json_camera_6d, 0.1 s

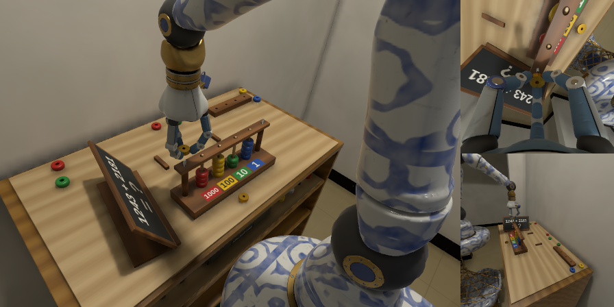R -98 -12 596, -10 76 64, 62 55 -56, 20, tips 0 -18 146, 15 9 146, -16 9 147. Base. Camera 570, 10 -76 -64
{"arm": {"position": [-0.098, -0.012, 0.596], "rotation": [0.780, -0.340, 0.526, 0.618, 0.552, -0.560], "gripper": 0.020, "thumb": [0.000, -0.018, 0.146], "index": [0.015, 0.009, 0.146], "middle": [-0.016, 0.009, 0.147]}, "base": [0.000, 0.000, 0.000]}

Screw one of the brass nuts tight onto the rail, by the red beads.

{"arm": {"position": [-0.098, -0.003, 0.603], "rotation": [0.782, -0.354, 0.513, 0.618, 0.555, -0.557], "gripper": 0.005, "thumb": [0.000, -0.006, 0.140], "index": [-0.001, 0.000, 0.137], "middle": [0.000, -0.002, 0.138]}, "base": [0.000, 0.000, 0.000]}
